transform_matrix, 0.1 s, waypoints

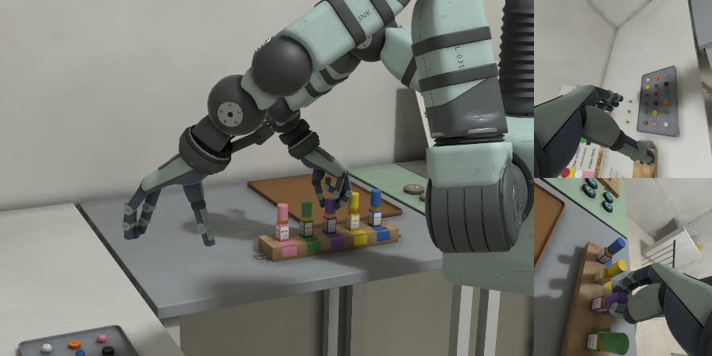R 441 -374 893, 1 -1 -100, -97 -23 -1, 13, tips 12 26 104, 20 51 105, 6 53 105, -9 36 47. L 433 288 1053, 0 0 -100, -100 0 0, 81, tips 13 10 103, 18 -89 104, 3 -89 105, -11 -90 102. Base. Camera -79 1223 1444, 36 -89 -29, -92 -38 0
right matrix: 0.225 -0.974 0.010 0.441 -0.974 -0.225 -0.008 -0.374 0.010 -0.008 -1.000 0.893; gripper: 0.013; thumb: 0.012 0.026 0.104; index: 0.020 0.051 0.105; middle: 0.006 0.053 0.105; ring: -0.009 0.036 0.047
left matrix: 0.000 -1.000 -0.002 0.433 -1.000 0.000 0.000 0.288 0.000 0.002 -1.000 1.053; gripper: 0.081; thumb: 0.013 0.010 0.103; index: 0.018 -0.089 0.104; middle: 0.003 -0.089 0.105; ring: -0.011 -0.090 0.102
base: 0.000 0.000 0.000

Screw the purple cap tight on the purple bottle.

right matrix: -0.008 -1.000 0.006 0.441 -1.000 0.008 -0.001 -0.374 0.001 -0.006 -1.000 0.893; gripper: 0.001; thumb: 0.015 0.043 0.098; index: 0.019 0.047 0.104; middle: 0.005 0.044 0.101
left matrix: 0.000 -1.000 -0.001 0.433 -1.000 0.000 0.000 0.288 0.000 0.001 -1.000 1.054
